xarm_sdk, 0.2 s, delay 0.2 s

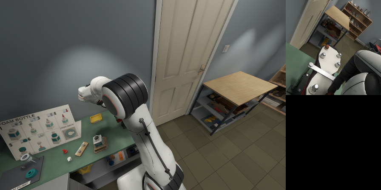R 556 42 213, -2 -6 -100, -17 -98 6, 0, tips 21 50 176, 23 80 179, 9 62 95, -14 58 85, -30 58 77. Base. Camera 17 118 835, 67 -36 -65, -47 -88 0
arm.set_servo_cartesian([556.2, 41.5, 212.7, 176.4, 0.5, -9.8])
arm.set_gripper_position(2)
arm.move_thumb(21.3, 49.6, 176.4)
arm.move_index(22.8, 80.1, 178.9)
arm.move_middle(9.2, 62.2, 95.2)
arm.move_ring(-13.8, 58.1, 84.8)
arm.move_little(-30.3, 57.7, 76.5)
base.move(0.0, 0.0, 0.0)

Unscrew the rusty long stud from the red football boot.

arm.set_servo_cartesian([556.6, 41.7, 213.1, 176.6, 0.2, 29.5])
arm.set_gripper_position(0)
arm.move_thumb(23.4, 69.7, 169.6)
arm.move_index(26.7, 57.6, 170.2)
arm.move_middle(9.3, 63.3, 89.2)
arm.move_ring(-14.1, 59.3, 79.9)
arm.move_little(-30.6, 59.2, 71.9)
base.move(0.0, 0.1, 0.0)
